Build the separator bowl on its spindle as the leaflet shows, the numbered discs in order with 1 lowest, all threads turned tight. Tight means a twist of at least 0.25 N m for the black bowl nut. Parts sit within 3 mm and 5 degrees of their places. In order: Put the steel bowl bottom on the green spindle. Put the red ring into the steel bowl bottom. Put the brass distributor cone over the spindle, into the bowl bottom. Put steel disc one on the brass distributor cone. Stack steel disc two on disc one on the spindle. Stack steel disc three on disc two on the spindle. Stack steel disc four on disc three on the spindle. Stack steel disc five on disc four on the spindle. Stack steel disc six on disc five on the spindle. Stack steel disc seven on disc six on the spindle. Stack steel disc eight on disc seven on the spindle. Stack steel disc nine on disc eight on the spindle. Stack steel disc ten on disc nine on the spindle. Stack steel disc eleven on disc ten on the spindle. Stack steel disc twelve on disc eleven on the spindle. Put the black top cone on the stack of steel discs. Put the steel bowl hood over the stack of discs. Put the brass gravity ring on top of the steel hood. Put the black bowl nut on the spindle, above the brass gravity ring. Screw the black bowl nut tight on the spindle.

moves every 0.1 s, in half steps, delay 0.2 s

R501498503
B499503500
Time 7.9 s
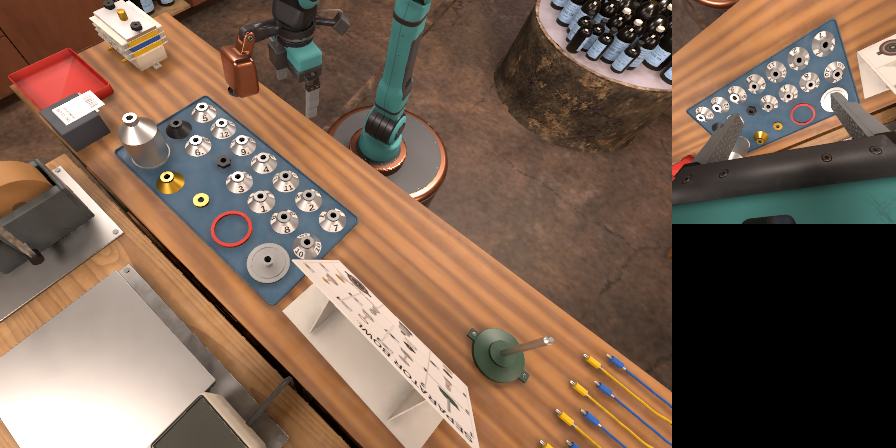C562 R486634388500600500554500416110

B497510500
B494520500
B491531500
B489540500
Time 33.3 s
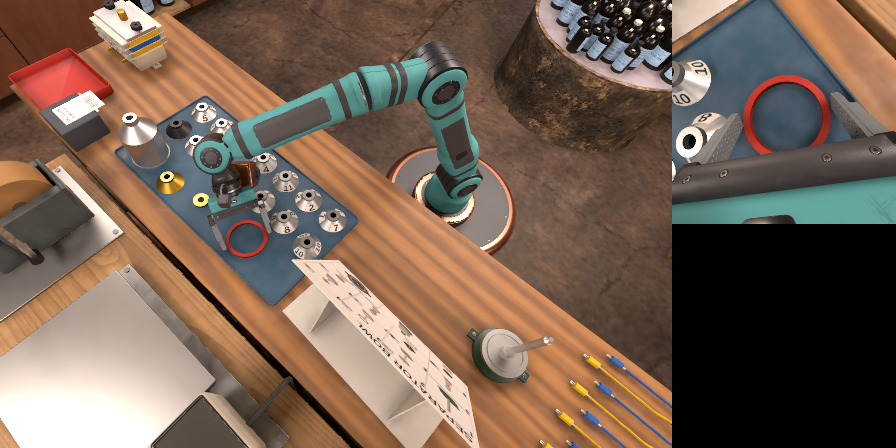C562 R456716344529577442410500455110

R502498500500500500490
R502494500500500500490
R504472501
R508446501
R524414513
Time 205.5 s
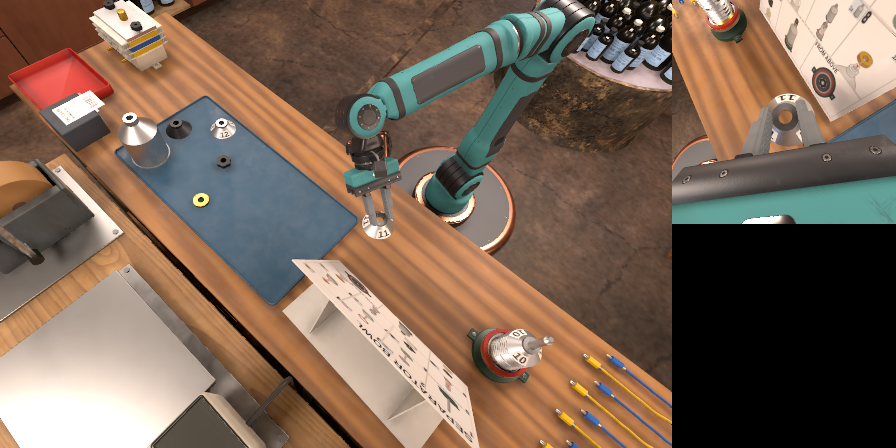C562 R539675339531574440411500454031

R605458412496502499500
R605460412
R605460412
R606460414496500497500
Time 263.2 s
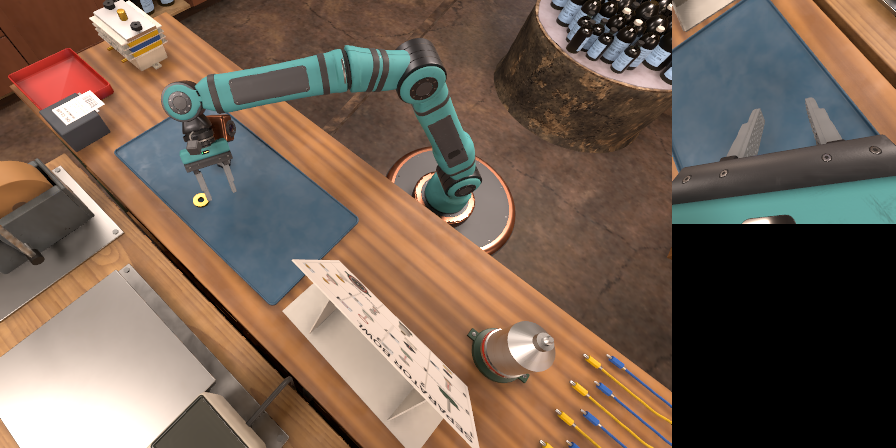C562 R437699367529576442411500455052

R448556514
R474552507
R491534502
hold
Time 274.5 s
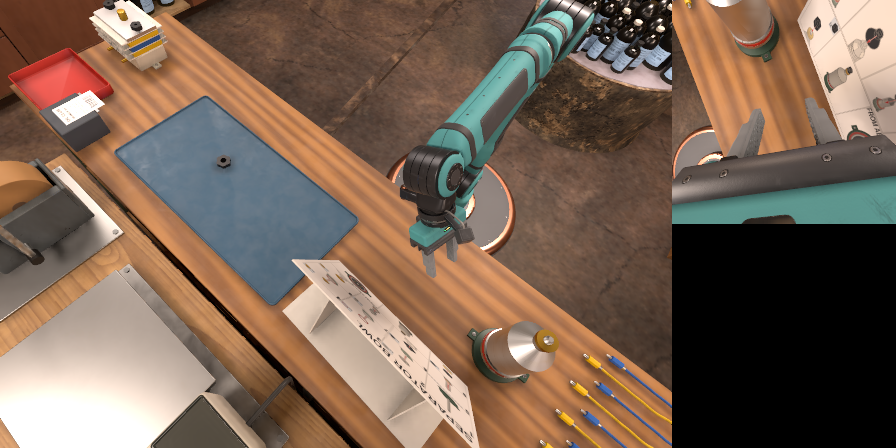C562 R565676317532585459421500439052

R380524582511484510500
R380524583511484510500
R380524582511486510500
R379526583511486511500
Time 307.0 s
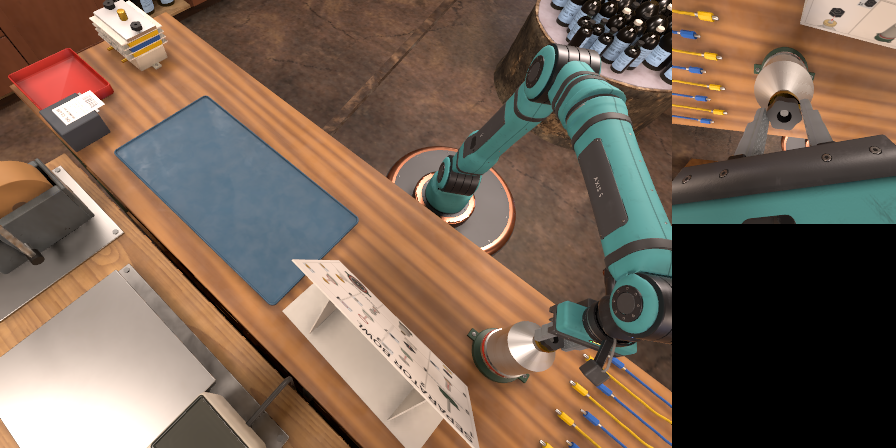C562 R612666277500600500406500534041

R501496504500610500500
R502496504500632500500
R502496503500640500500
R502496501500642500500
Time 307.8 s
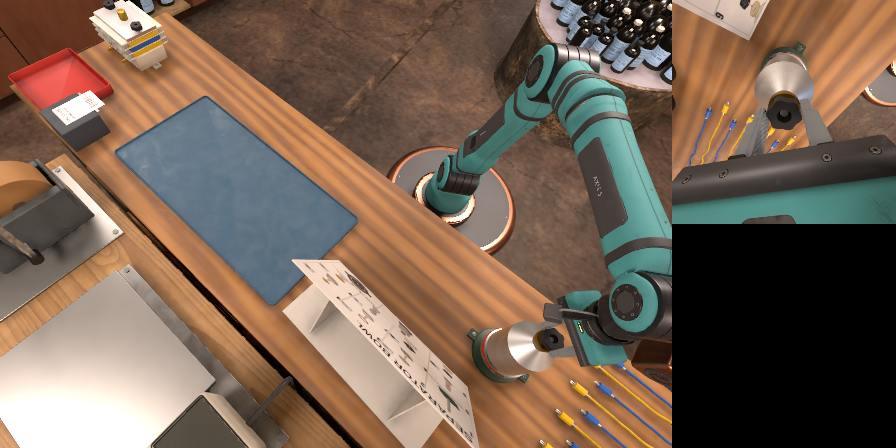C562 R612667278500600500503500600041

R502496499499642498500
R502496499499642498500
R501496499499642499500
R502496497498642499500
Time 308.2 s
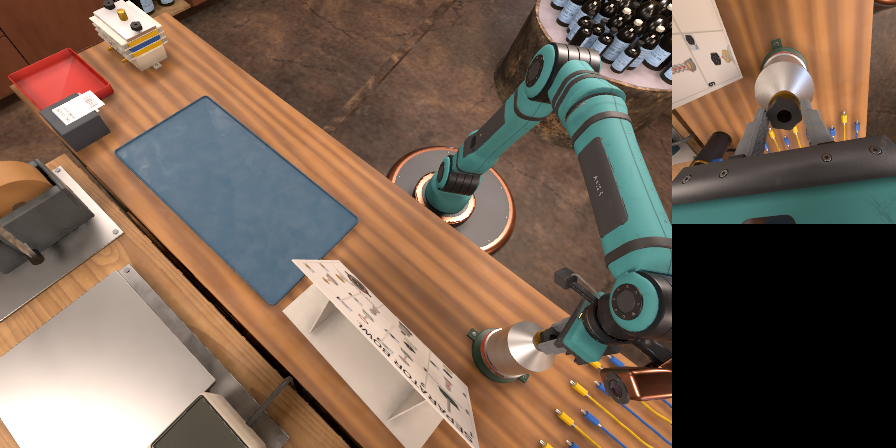C562 R612667278500600500576500565041

R502496496500624500500
R501496496500594500500
R500496496498568498500
R500496496498552500500
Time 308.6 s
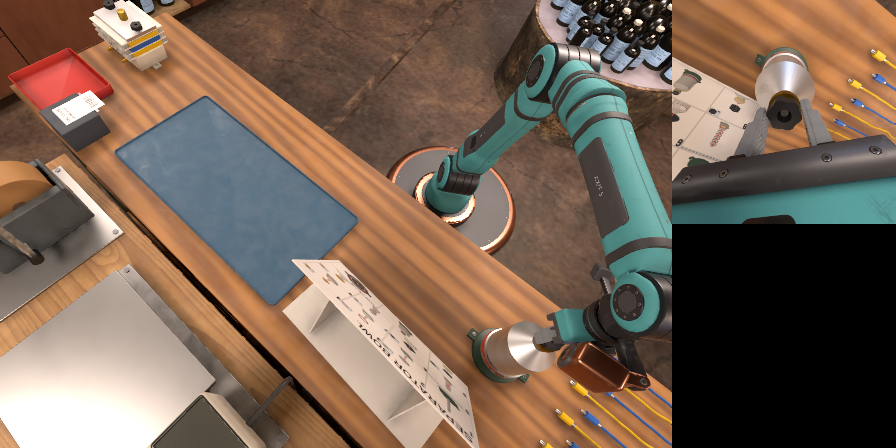C562 R612667278500600501600500492041

R499496496498548500500
R499496496498546500500
R499496496498560501500
R499496496498590501500
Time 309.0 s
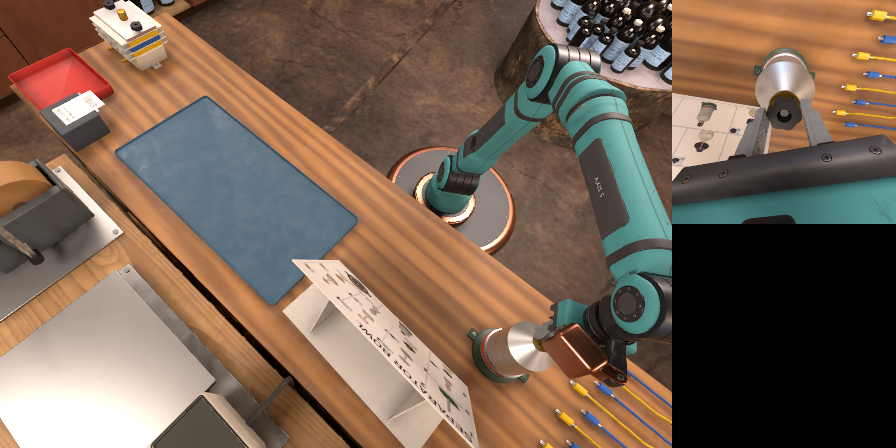C562 R612667278500600501592500461040

R498496496498618501500
R498496497498634501500
R497496497499640501500
R497496498499640502500
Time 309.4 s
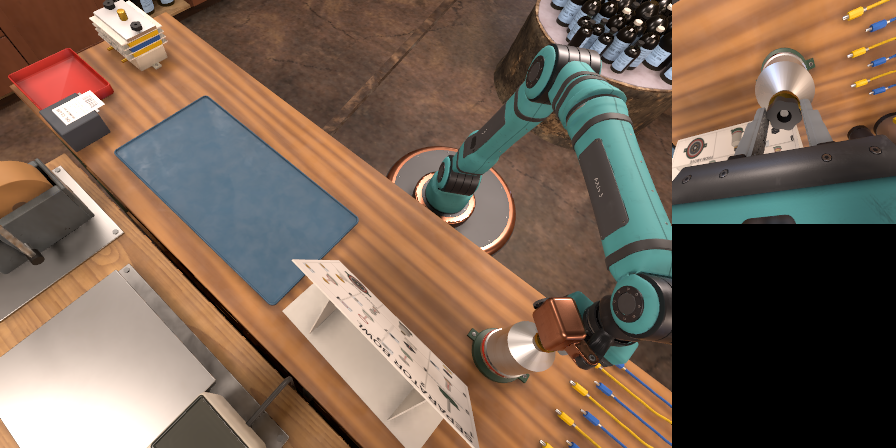C562 R613667278501600501558500419040

R496496499499642502500
R496496499500642502500
R496496500500642502500
R496496501501642502500
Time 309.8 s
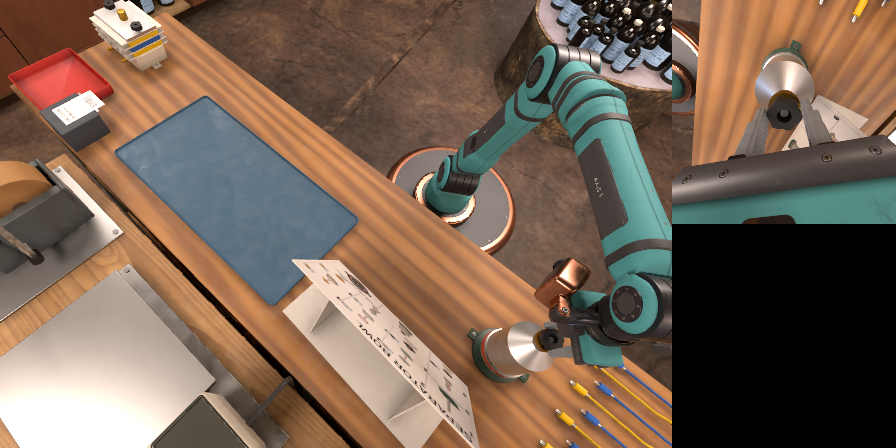C562 R613667277501600500479500402040

R496496502501620502510
R497496503501576502500
hold
R501498503500510500500
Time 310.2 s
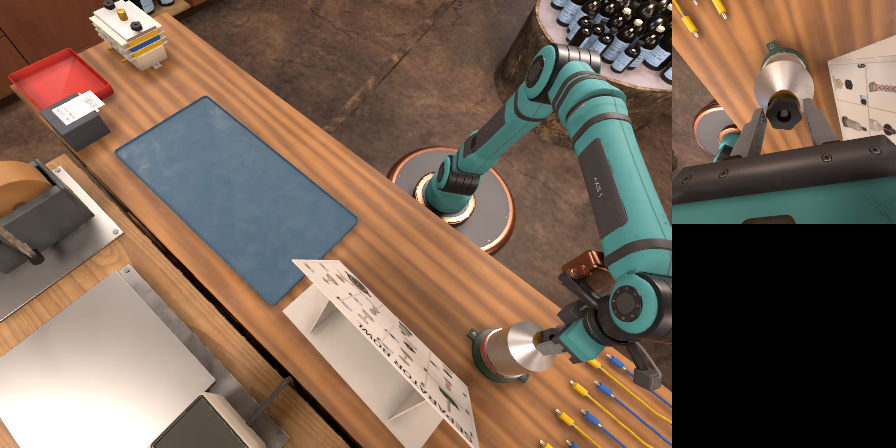C562 R612667277501600500417500445050

R501498503500480500500
R501498503500436500500
R501496503499394502500
R500496503499368502500
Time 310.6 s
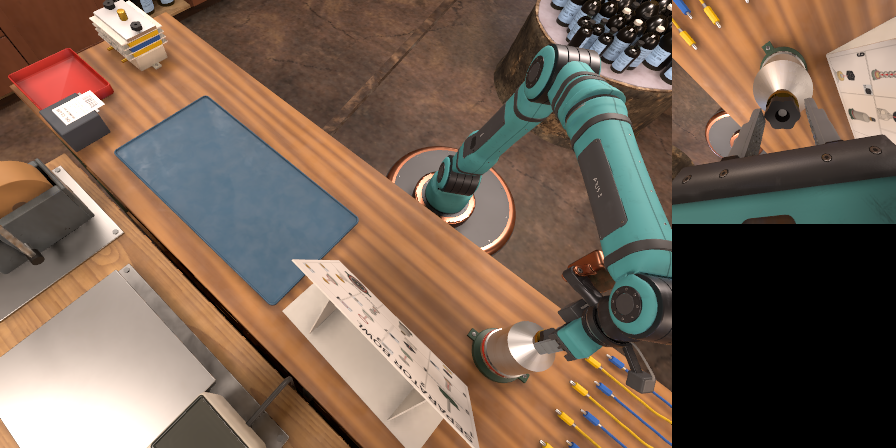C562 R612667277500600500415500447051

R501496504499360501500
R502498503500358500500
R501498504500358500500
R500498502500358500500
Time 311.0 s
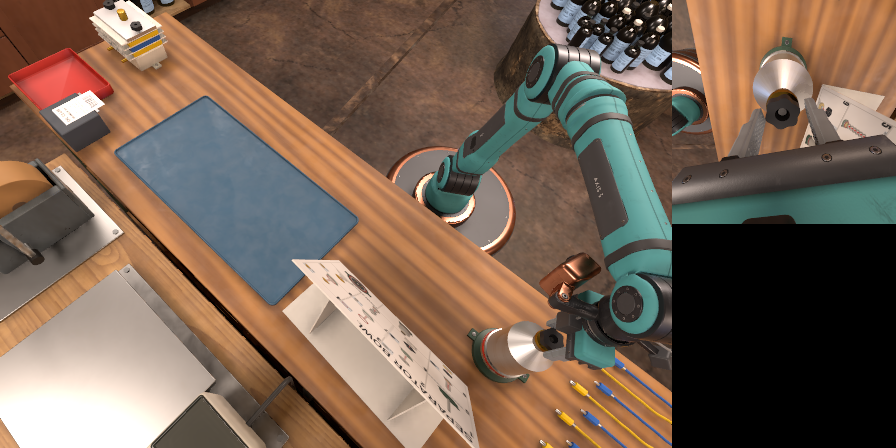C562 R612667277500600500475500403051

R500496502498360500500
R501496502498360499500
R501496503497360501500
R500496503499358502500
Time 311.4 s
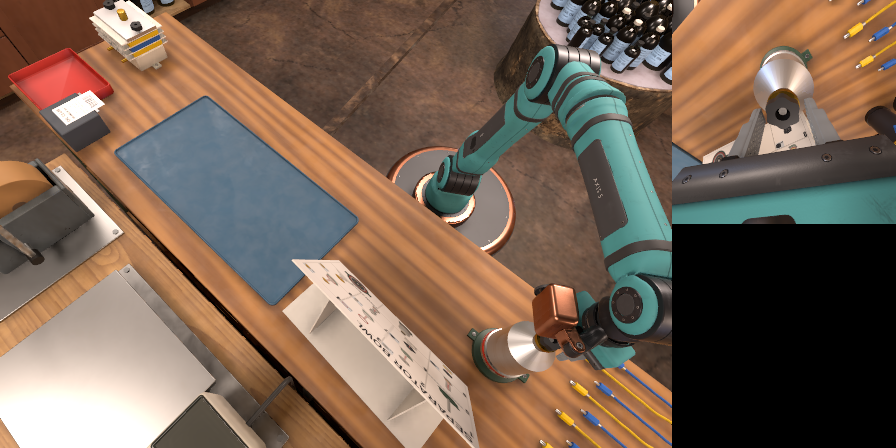C562 R612667277500600500555500416051

R500498503498358501500
R500498504500358500500
R501498504500358500500
R500496504500358500500
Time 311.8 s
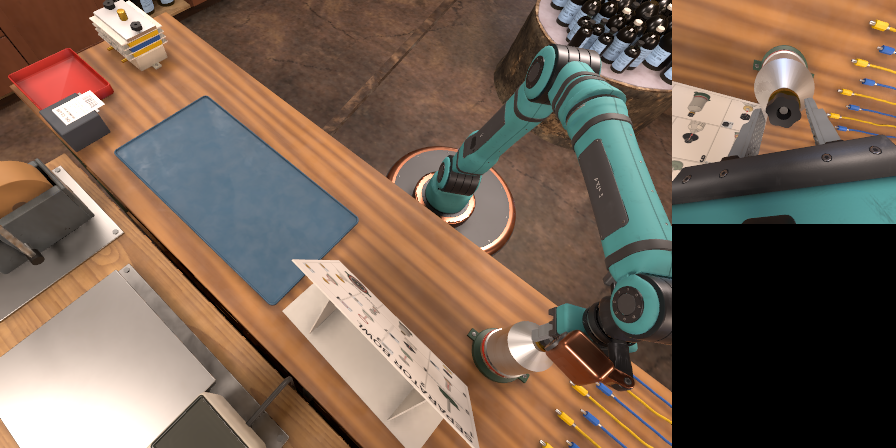C562 R612667277500600500599500485051

R502496502498360500500
R501496503498360499500
R501496503498360499500
R500496503500358500500
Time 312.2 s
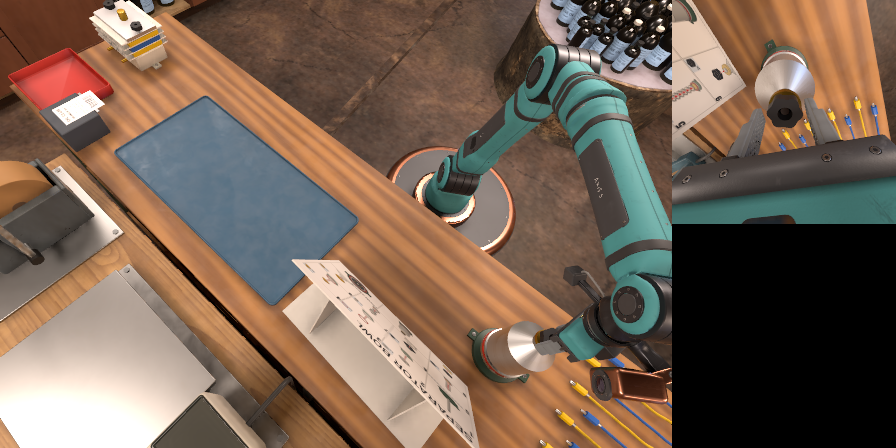C562 R612667277500600500578500563051

R499498503500358500500
R501498504500358500500
R501498504500358500500
R502496504500360500500
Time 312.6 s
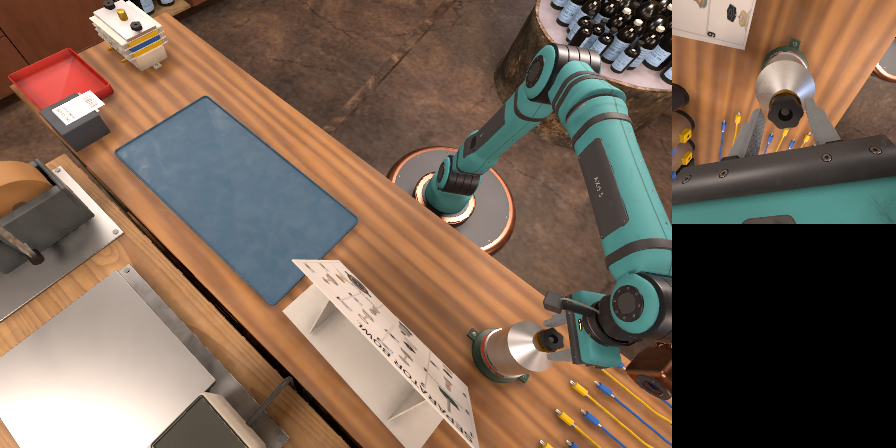C562 R612667277500600499505501600051

R501496502500360500500
R501496503502358501500
R500498503502380501500
R500498503500424500500
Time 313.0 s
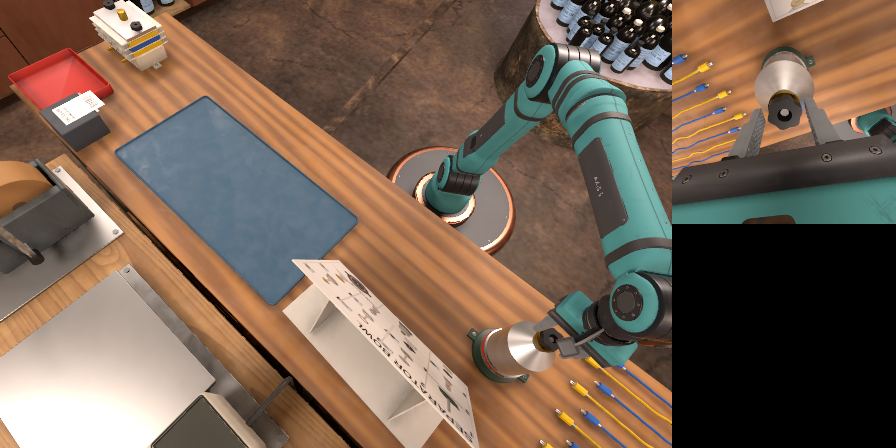C562 R612667277500600499429501571051

R501498502500466500500
hold
hold
hold
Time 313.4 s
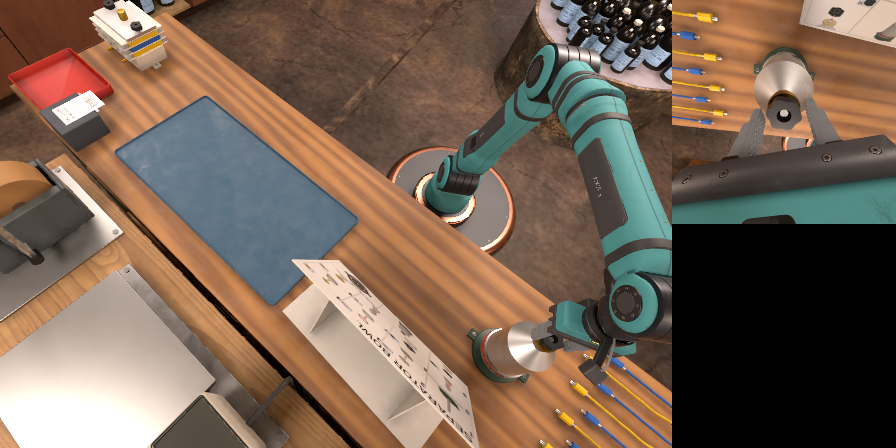C562 R612667277500600499406500534051

R499496504500500500460
R499496504500500500460
R501496504500500500460
R501496504500500500490
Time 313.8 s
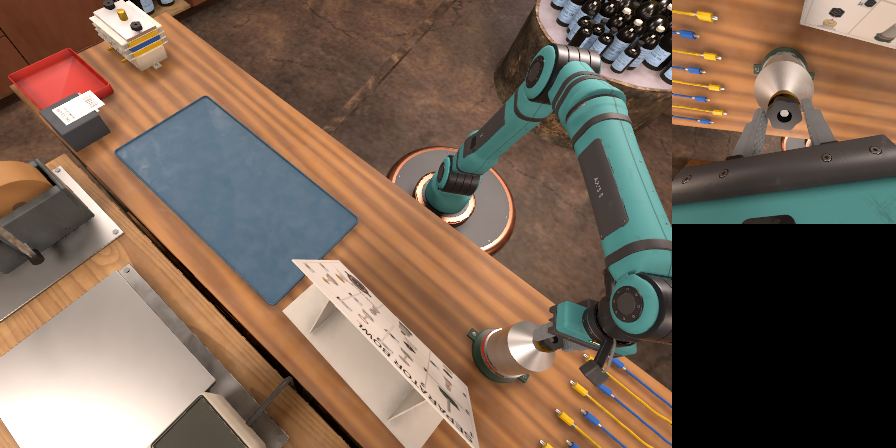C562 R612667277500600500406500534041

R501496504500506500490
R501496504500540500490
R501496504500584500500
R502496504500618500500
R502496503500632500500
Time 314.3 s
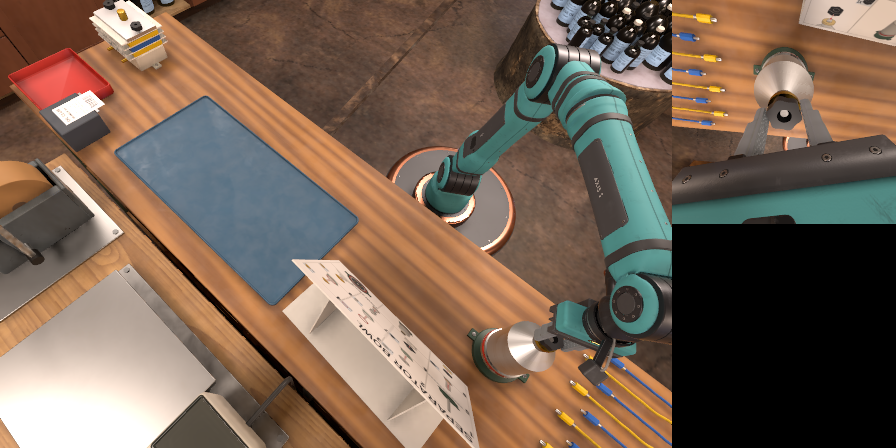C562 R612667277500600500408500539041

R501496502500636500500
R502496501500636500500
R502496501500636500500
R502496500500636500500
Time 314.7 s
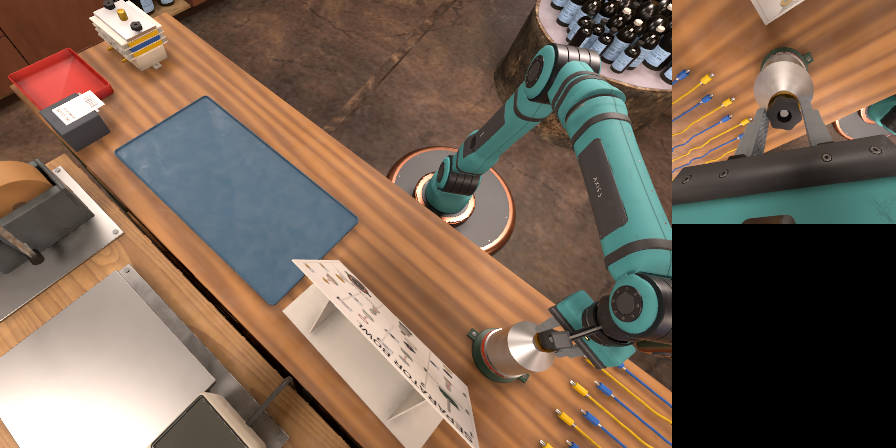C562 R612667277500600500457500590041

R502496500500636500500
R502496500500636500500
R502496499500636500500
R502496499500638500500
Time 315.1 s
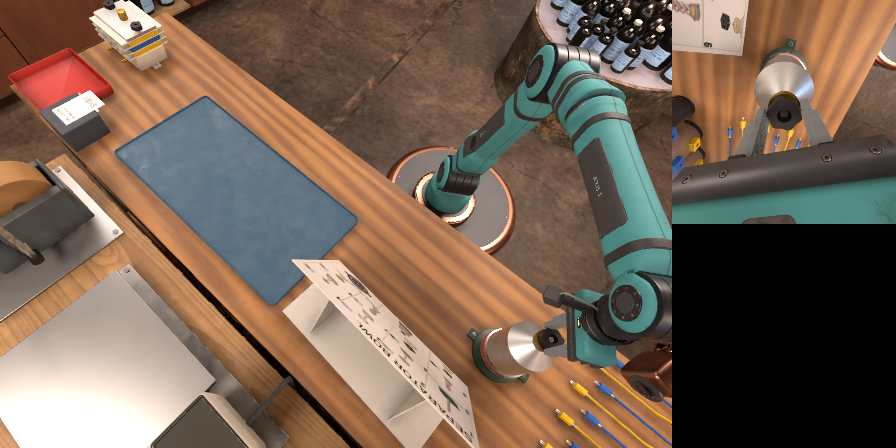C562 R612667278500600500536500593041

R501496499500638500500
R501496498498638499500
R502496496498636499500
R501496496498636500500
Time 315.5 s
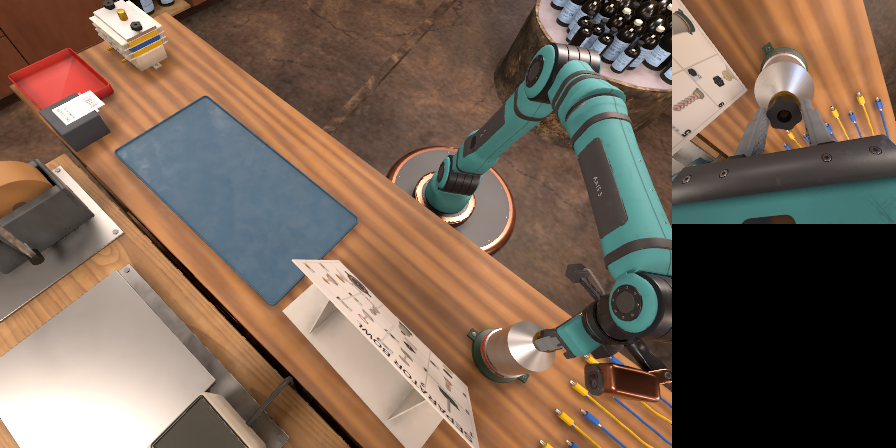C562 R612667278500600500592500539041

R500496496498636500500
R499496496498636500500
R499496496498636501500
R498496497498636501500
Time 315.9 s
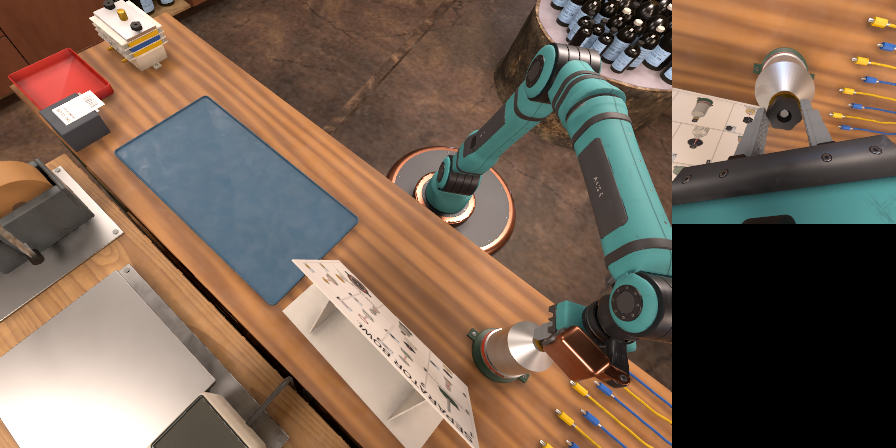C562 R612667278500600500592500460041

R497496497499620501500
R497496498499602502500
R496496498499586502500
R496496499499580502500
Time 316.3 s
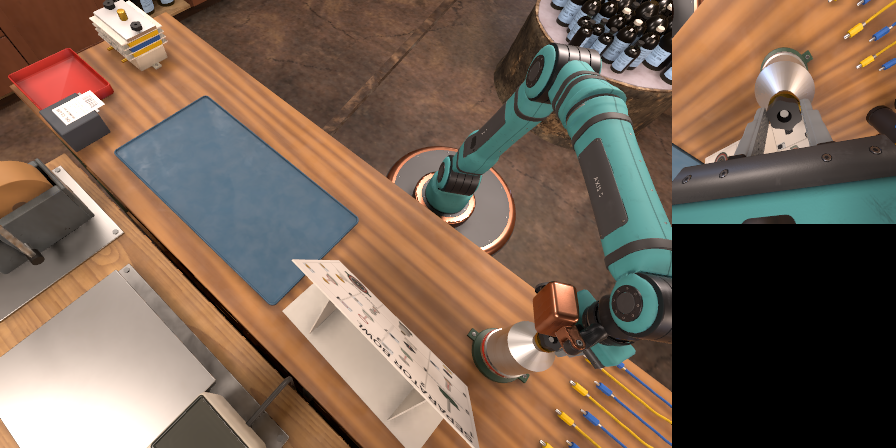C562 R613667278500600500537500407041

R496496499500580502500
R496496500500580500500
R496496500500578500500
R496496501500578500500
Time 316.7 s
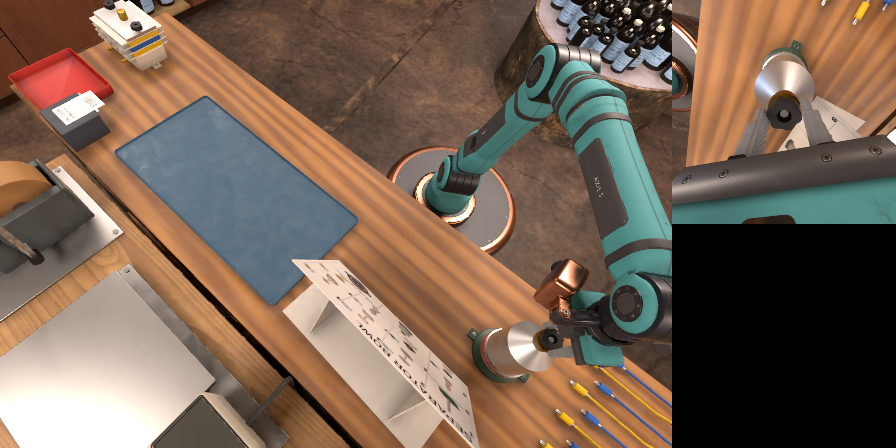C562 R613667277501600500488500401041

R496496501501580502500
R496496502501578502500
R502496503500476500500
R504496502499450498500
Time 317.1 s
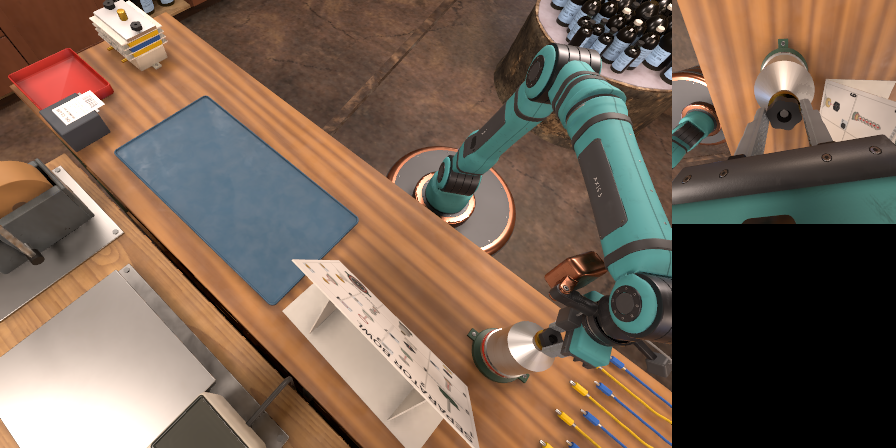C562 R613667277501600500445500416041

hold
hold
hold
R503496501499510498500
